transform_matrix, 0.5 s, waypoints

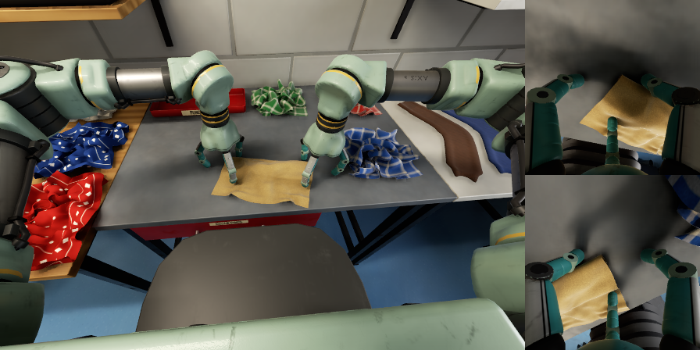R 433 -179 796, 0 0 -100, -94 -34 0, 91, tips 0 -54 146, 46 27 147, -46 27 147. L 471 65 795, 0 0 -100, 77 -64 0, 92, tips 0 54 147, 46 -27 147, -46 -27 147. Base. Head -5 51. Camera 101 -7 1207, 62 -5 -78, -8 -100 0
right matrix: 0.337 -0.941 0.000 0.433 -0.941 -0.337 -0.002 -0.179 0.002 0.001 -1.000 0.796; gripper: 0.091; thumb: 0.000 -0.054 0.146; index: 0.046 0.027 0.147; middle: -0.046 0.027 0.147
left matrix: 0.641 0.767 0.000 0.471 0.767 -0.641 0.002 0.065 0.002 -0.001 -1.000 0.795; gripper: 0.092; thumb: 0.000 0.054 0.147; index: 0.046 -0.027 0.147; middle: -0.046 -0.027 0.147
base: 0.000 0.000 0.000
head: -0.082 0.897

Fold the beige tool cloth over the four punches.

right matrix: 0.323 -0.946 0.000 0.433 -0.946 -0.323 0.001 -0.179 0.000 0.000 -1.000 0.790; gripper: 0.092; thumb: 0.000 -0.053 0.146; index: 0.047 0.027 0.147; middle: -0.047 0.027 0.147
left matrix: 0.642 0.767 0.000 0.471 0.767 -0.642 0.002 0.065 0.002 -0.001 -1.000 0.789; thumb: 0.000 0.055 0.146; index: 0.047 -0.027 0.146; middle: -0.047 -0.027 0.147
base: 0.001 0.000 0.000
